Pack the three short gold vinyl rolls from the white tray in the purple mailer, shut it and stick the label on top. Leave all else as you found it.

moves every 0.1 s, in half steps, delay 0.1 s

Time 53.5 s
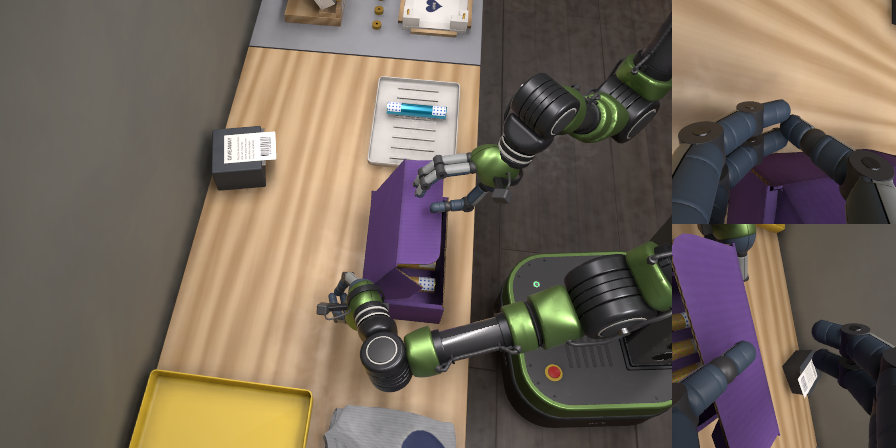C561 R531724388415550484447416516040t500471645i512528647m488528647e627733443 L492776368463578550508449586000t500505644i512496646m488497646e592714340

R491506414511492492500 L509502517t500490495i500508497m500509496
R495502442507494493500 L508502511t500497498i500502499m500503498
R498502472 Lt500501500i500499500m500499500
Lt500501500i500499500
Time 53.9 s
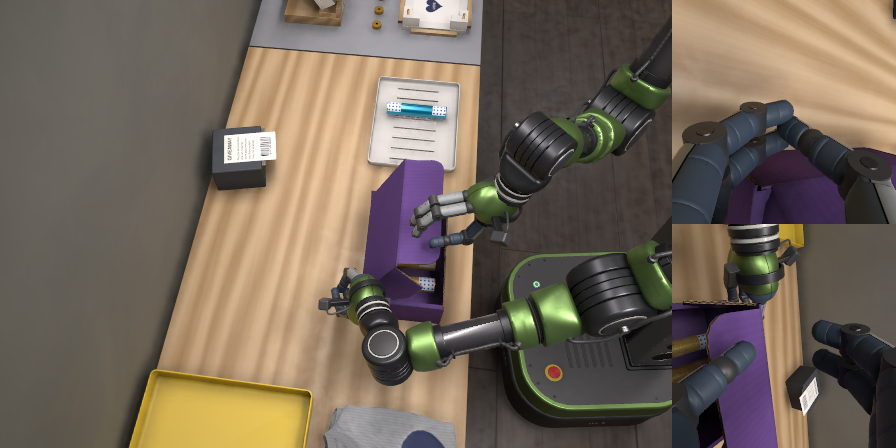C561 R529726373418556485443418508040t500471645i512528647m488528647e620728432 L493777371464579550507449586000t500504644i512497646m488498646e593715341

R502500500
hold
Lt500499500m500501500
Li500501500
Lt500498500m500502500
L503496504m500502499
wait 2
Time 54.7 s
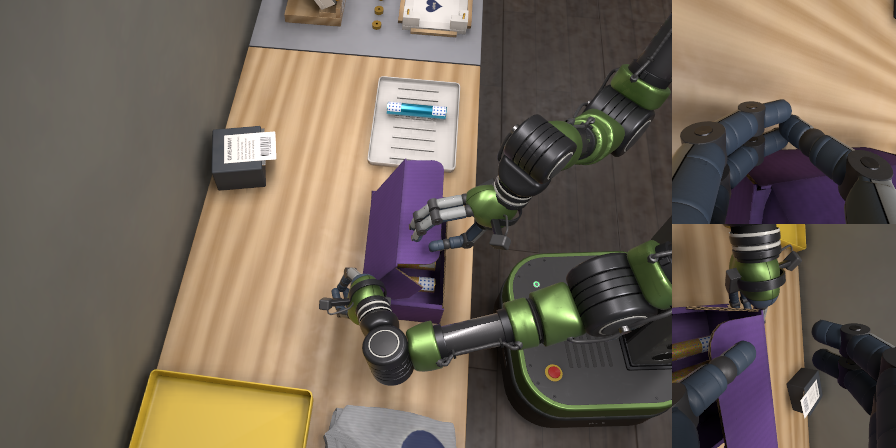C561 R529726372419556485442419508040t500471645i512528647m488528647e619727431 L493777371464579550507449586000t500505645i512496646m488497646e593715341

hold
R496506503 L506498501
R490516503 L512498500
R482526505 L516498500
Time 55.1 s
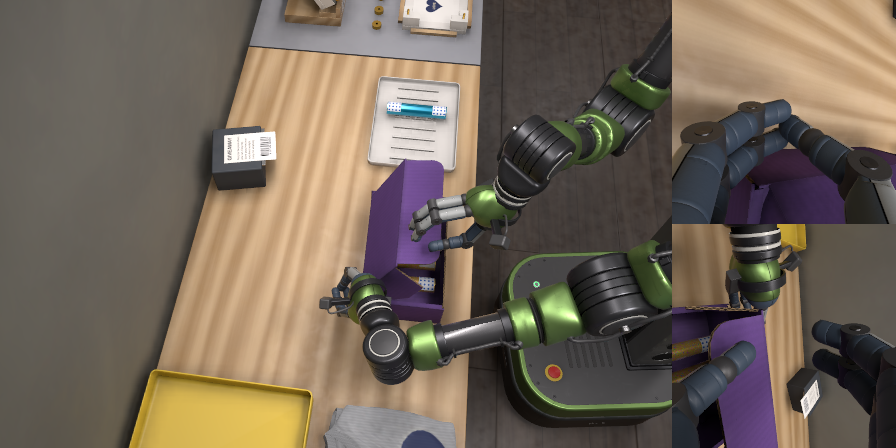C561 R529726372419556485442419508040t500471645i512528647m488528647e619727431 L494777371464579550507449586000t500505645i512496646m488497646e594715341

R479530505 L516496500
R479534505500500500500 L514498500
R481538505500500498500 L512498500
R482542505501500496500
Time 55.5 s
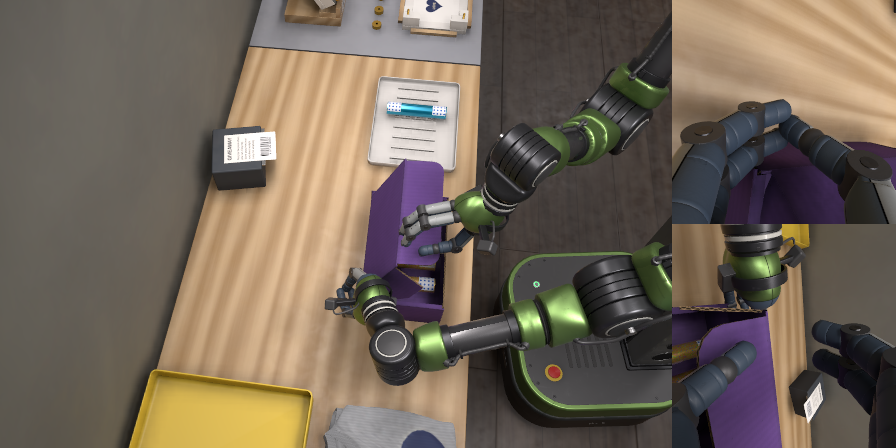C561 R525732373419556485442419508039t500472645i512528647m488528647e618727432 L496777370464579550507449586000t500505645i512496646m488497646e597718342

R482546505501502494500
R482548505501502494500t500497501
R486548504499502494500
R495546505499500494500t500494502
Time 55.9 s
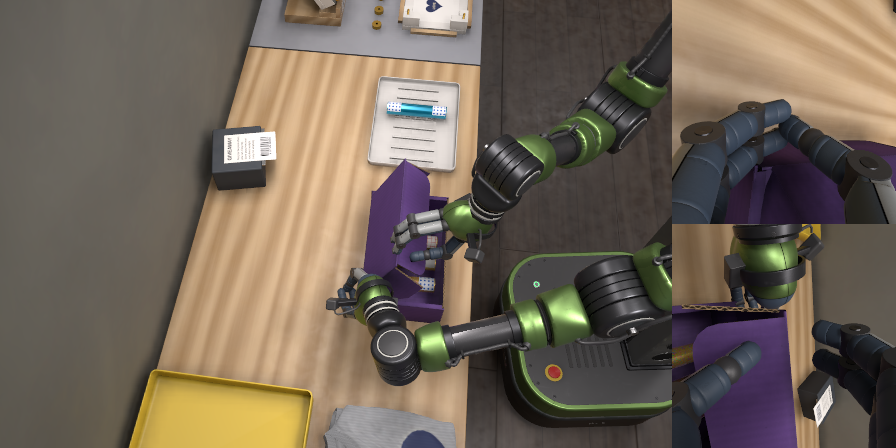C561 R522739373421559486440421508035t500475644i512528647m488528647e617727432 L496777370464579550508449586000t500505645i512496646m488497646e597718342

R505544503499500494500t500493502
R516538502t500494502
R530534498t500495501
R540538498
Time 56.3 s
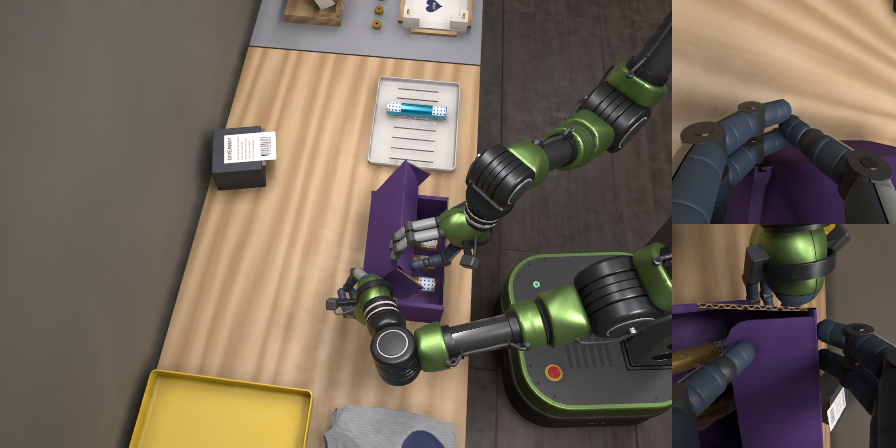C561 R523746373422561485437423508043t500469646i512531647m488529647e618727433 L496777370464579550508449586000t500505645i512496646m488497646e597718342

R544540495
R546544497t500504499i500496499m500496499
R546546495t500509497i500493498m500492498
R544556497t500514496i500486497m500485497
